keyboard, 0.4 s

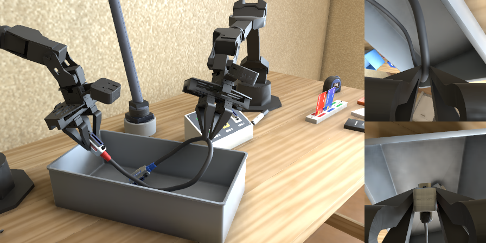R -205 346 703, 22 98 5, 38 -13 92, 19. L 51 324 687, -22 81 -54, 87 41 26, 9. Camera 475, -1 39 92, 100 2 0

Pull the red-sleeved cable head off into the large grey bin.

R> a1 f64 w1 k1 j5 x10 L> d21 f49 s25 i1 e9 l8 x9
